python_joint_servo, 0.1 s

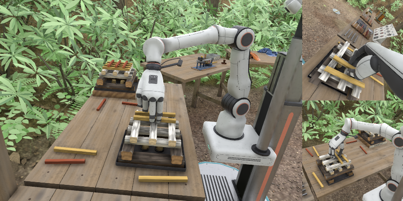R joints -19 5 97 9 83 -105, 490 270 158, -1 -8 -100, -1 100 -8, 15, tips 21 48 177, 34 85 178, 9 85 178, -14 61 79, -31 60 72. Torso joints 339. Base. Camera 493 1058 600, 2 -91 -42, -100 -5 6
arm.servo_j([-0.332, 0.092, 1.692, 0.155, 1.454, -1.827])
arm.gripper.move(0.015)
arm.move_thumb(0.021, 0.048, 0.177)
arm.move_index(0.034, 0.085, 0.178)
arm.move_middle(0.009, 0.085, 0.178)
arm.move_ring(-0.014, 0.061, 0.079)
arm.move_little(-0.031, 0.060, 0.072)
torso.move(0.339)
base.move(0.000, 0.000, 0.000)

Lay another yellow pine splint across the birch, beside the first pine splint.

arm.servo_j([-0.331, 0.090, 1.658, 0.134, 1.493, -1.822])
arm.gripper.move(0.020)
arm.move_thumb(0.021, 0.047, 0.177)
arm.move_index(0.034, 0.088, 0.178)
arm.move_middle(0.009, 0.088, 0.178)
arm.move_ring(-0.015, 0.061, 0.079)
